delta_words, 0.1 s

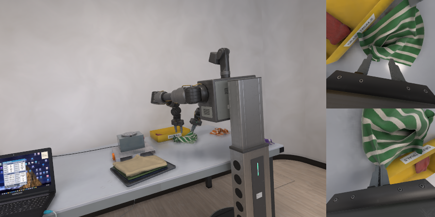R 246 472 1871, -39 89 23, -91 -32 -28, 3. L 102 441 1757, 5 97 24, 81 10 -57, 48. Base. Camera 545, -1 12 99, 99 11 0

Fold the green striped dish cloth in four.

R right 0 open 2 L right 27 near 24 tipnear 5 cw 2 tipleft 1 B500500500
